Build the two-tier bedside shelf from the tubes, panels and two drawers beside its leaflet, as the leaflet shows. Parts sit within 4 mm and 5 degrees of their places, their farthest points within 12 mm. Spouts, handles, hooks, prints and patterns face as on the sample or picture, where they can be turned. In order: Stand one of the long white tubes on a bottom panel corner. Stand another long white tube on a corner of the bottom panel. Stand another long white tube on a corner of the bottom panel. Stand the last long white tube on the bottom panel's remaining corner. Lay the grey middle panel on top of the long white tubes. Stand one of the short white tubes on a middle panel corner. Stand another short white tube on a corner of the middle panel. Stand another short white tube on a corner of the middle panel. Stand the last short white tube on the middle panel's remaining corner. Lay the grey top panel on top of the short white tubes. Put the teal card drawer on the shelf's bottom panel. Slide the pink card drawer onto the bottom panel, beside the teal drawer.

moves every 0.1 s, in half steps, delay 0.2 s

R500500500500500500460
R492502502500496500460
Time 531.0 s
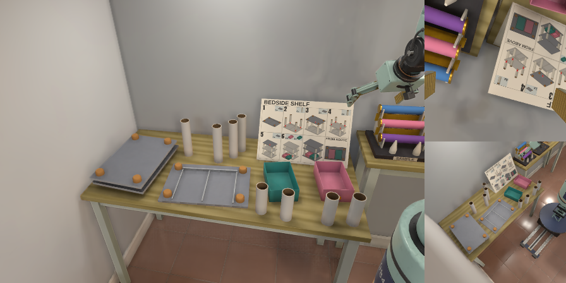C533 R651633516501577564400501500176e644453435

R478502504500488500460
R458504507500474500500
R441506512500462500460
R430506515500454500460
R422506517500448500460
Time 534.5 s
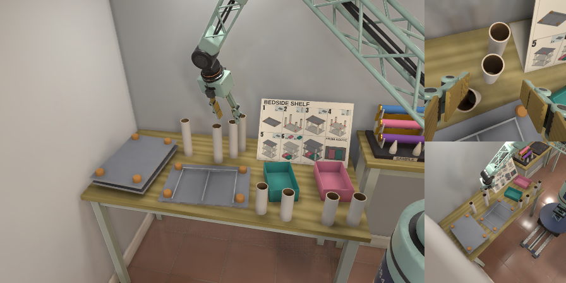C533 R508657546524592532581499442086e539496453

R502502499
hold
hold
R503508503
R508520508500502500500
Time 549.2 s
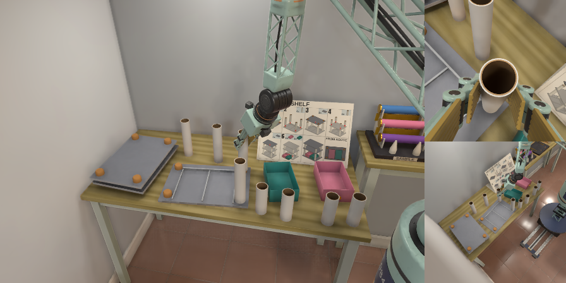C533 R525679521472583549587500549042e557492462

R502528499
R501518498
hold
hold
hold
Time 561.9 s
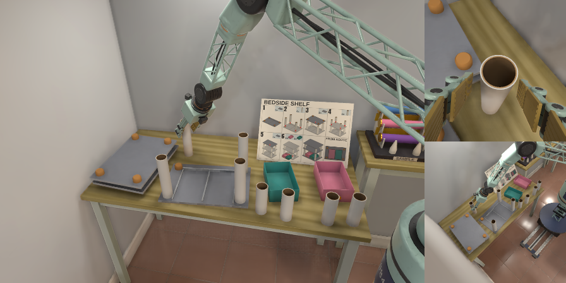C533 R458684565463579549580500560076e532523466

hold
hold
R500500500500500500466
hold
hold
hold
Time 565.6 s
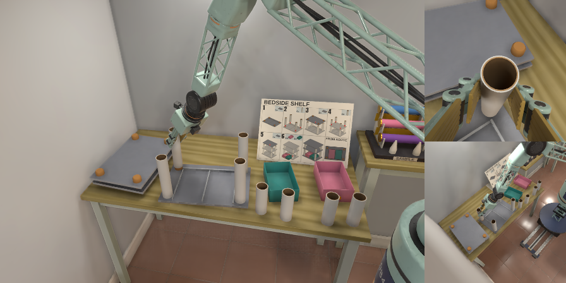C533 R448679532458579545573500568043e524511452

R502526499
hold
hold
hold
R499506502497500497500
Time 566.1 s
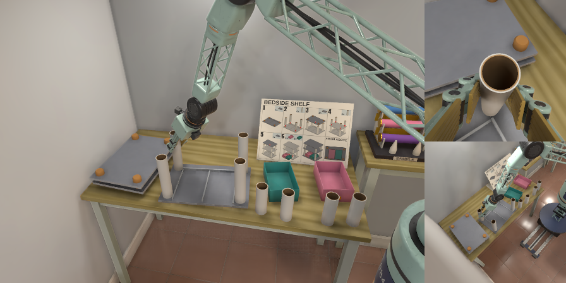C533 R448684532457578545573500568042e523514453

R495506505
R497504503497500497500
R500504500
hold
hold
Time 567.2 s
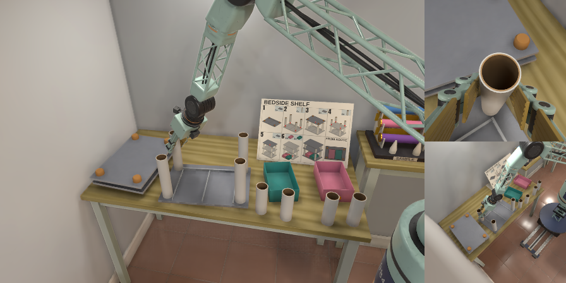C533 R448684533459580543573500569065e523514453

R527444472501504502500
R531426462497510505500
R530412457490524509500
R521406457486538516500
R509410458483550521500
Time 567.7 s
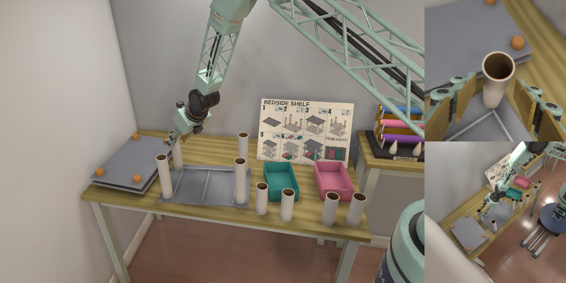C533 R454671526459579545576503564064e528498445

R497418459480558526500
R481432460479560531500
R468446459480560533500
R449466458482560534500
R431486461485558535500
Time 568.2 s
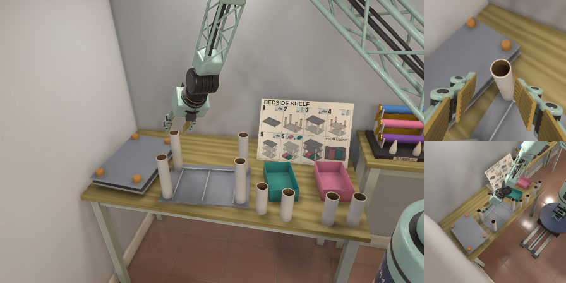C533 R453649515462577551593532519065e530482430

R415512463489552534500
R406530466493544533500
R401548473497536528500
R402554477501528525500
R405558479503524524500
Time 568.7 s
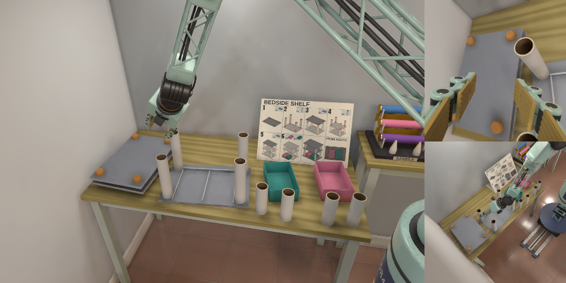C533 R433650506466573559576559472065e512491419

R409558477505524526500
R410562473507524525500
R410562469509524526500
R414562466511526526500
R417564461514528527500
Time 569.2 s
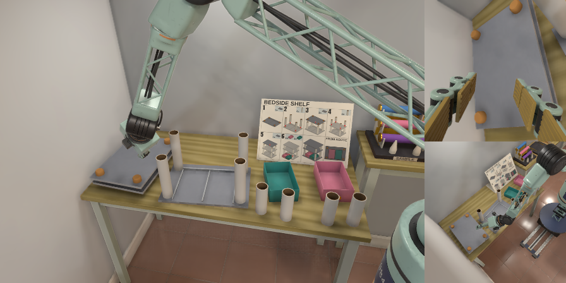C533 R409666499467565569553573457065e491515411

R419564456516530527500
R425562454518530526500
R435556454520530526500
R444554453519532524500
R449550452519532524500
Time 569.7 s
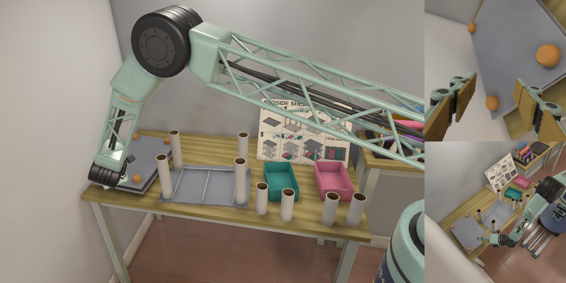C533 R386684487478549584519587455065e472547395

R454546455517530524500
R465538462515526523500
R476526473511518516500
R488514485509508510500
R494504493
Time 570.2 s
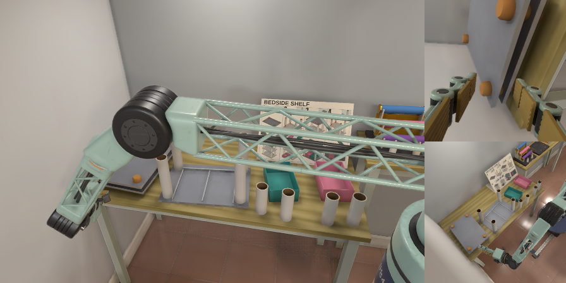C533 R376695476495537593491592463065e463580381

R498502499502498501500
hold
hold
R504508513500500500468
R509514526
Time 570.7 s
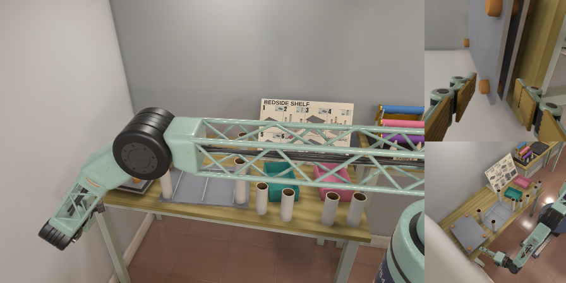C533 R375695476495535594489593465064e462583380

R513522538
R513520540501498502500
R514522542
R514518542
R512512534
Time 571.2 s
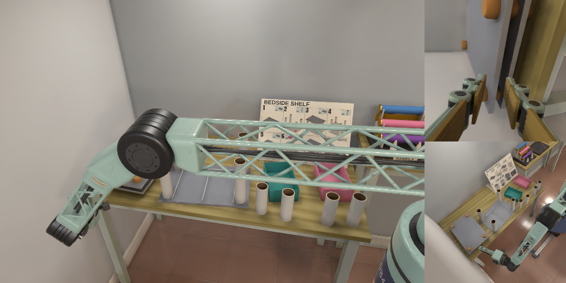C533 R378700484495535594489593465032e463587386

R510506528
R509500526
R507500525
R505498519504500499500
R504498513508500498500
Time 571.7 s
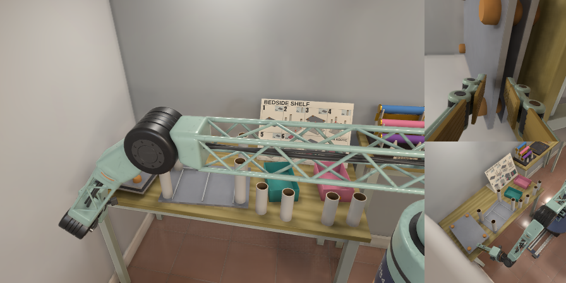C533 R381702492494534594489593465032e465588391

R502494506517498495500
R500486500527498493500
R498488494532500489500
R498488492533500491500
R498490494527500493500
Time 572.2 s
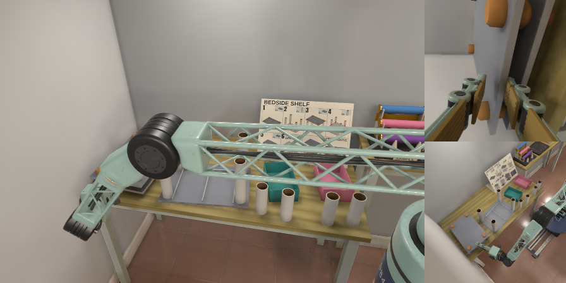C533 R382700495495522597493597478032e465599390

R501492496520500497500
R501496498512500499500
hold
hold
hold
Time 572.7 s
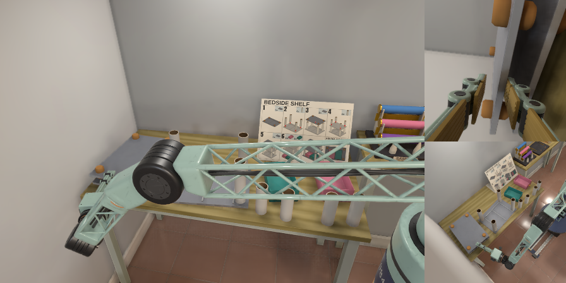C533 R381698493497506600498600494032e465610388

R500500500500500500468
hold
hold
hold
hold
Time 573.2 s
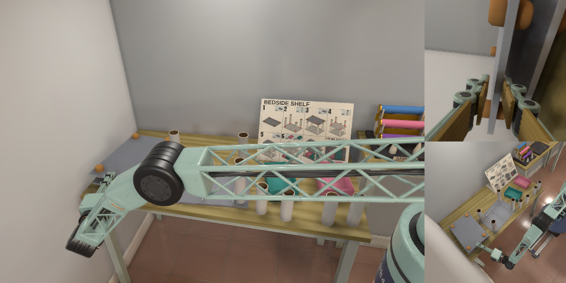C533 R381698493496506600498600494012e465610388

hold
hold
hold
R500492500
R498478501502500499500
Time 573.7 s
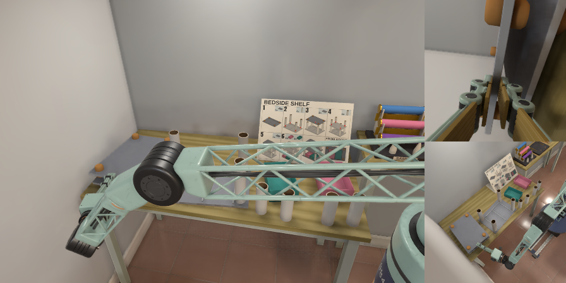C533 R381698494496506600498600494011e465610388

R500458500504498499500
R506440500508498500500
R515426502510498499500
R525414501508496498500
R535410501506492498500
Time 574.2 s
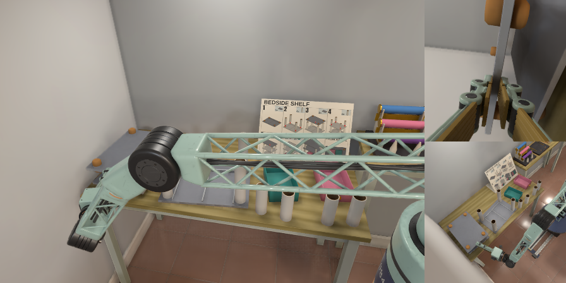C533 R383687493492503600498600497011e464595389

R546414502506488498500
R553422504504488499500
R560422506504488499500
R564418505506486498500
R570418506506482500500
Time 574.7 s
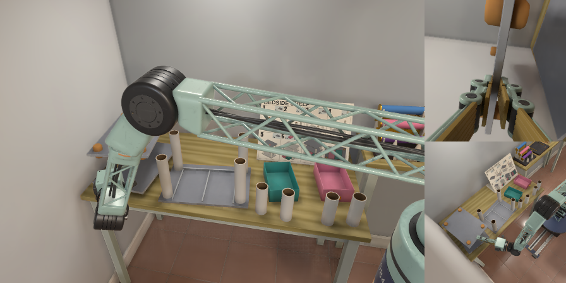C533 R397664493471502596499600497011e469559396

R577422508506480500500
R581426507506480500500
R585430506506478500500
R589438507506476500500
R593446507507474502500
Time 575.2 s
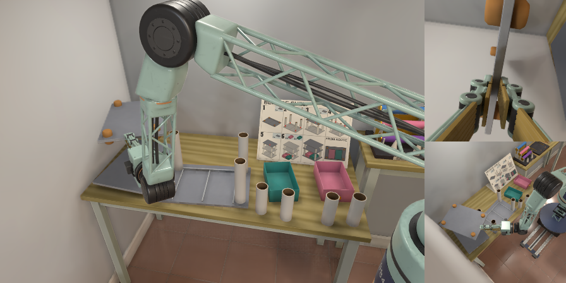C533 R418644493446502584500600497011e484529410

R595456507507472502500
R593464507507472502500
R591474508507474504500
R586486505505474505500
R586494503505474505500
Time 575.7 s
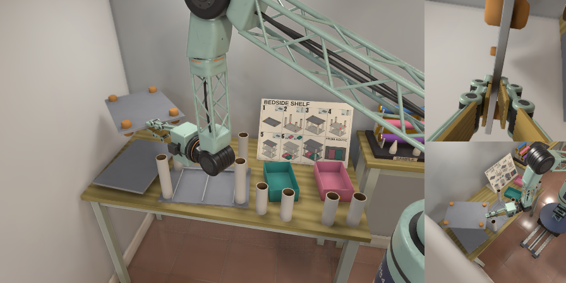C533 R441635493425502566501600498011e506515436

R584500504505474503500
R584506504505476503500
R583510506505476503500
R586512505504476505500
R586514505504474505500
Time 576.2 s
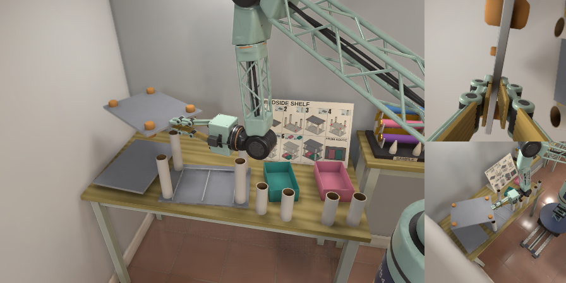C533 R463636492410502544501600499011e533517463

R588516505505476503500
R590518504505476503500
R595518505503476503500
R599520506503474503500
R605522506503474503500
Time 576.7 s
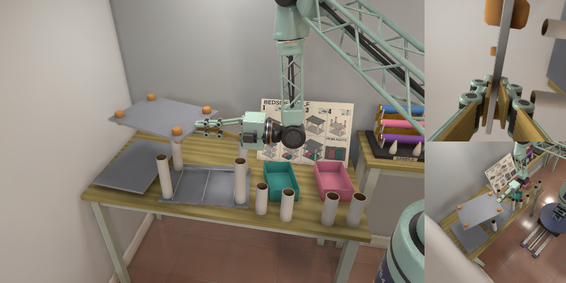C533 R489640492401500516500600499011e566522485

R608522508503476503500
R607522510503478503500
R607524510503480503500
R602524509503482503500
R589526509503486503500
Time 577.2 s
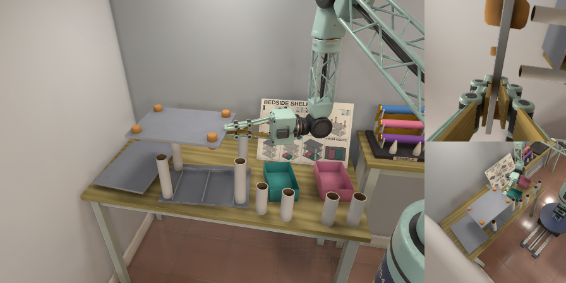C533 R515645493400500491500600499011e600527497

R569532508501490504500
R546540508501494504500
R524540506
R511534503
R502520501
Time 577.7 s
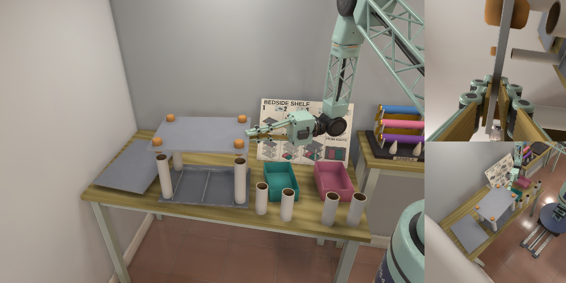C533 R531654494402499481500600500011e614536502

R500508500
hold
hold
R498508501502498506500
R498514501
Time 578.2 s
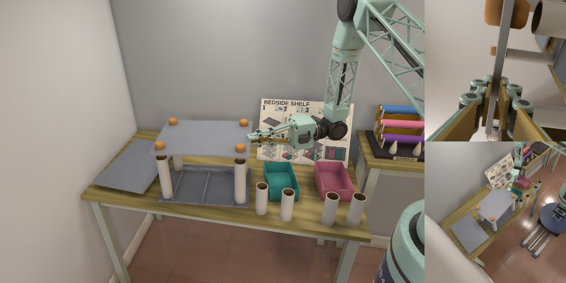C533 R532657494402500482500600500011e615538502

R498518501
R498516501
R498516501
R500514500
R502514499
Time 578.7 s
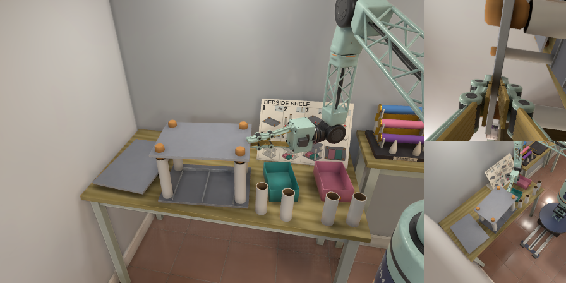C533 R531661494402499481499600500011e614544504

R500518500502500499500
R499524498501500496500
R499528498500500494500
R500530500
R500526500500500492500
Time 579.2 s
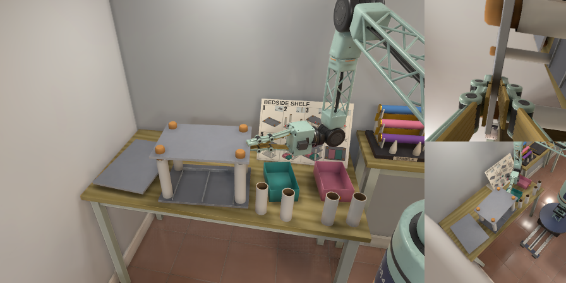C533 R531665494402498481498600500011e614548505

hold
R498510501501500498500
R498504501502500501500
R498496501503500503500
R500494500
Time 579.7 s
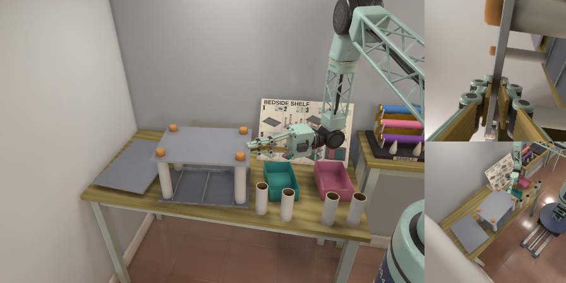C533 R531666494402498481498600500011e614550505

hold
hold
R500498500500500506500
hold
hold
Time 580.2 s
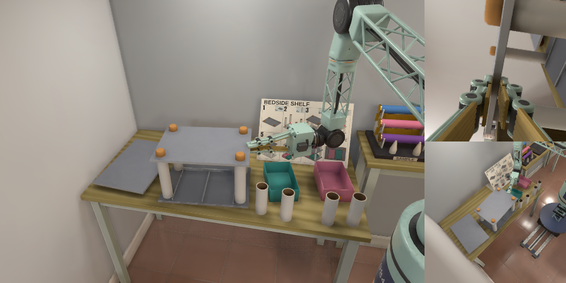C533 R531666494402499481499600501011e614548505

R500500500500500500540
R500500500500500500540
R500500500501500502540
R500502500501500504540
R500500500501500502540
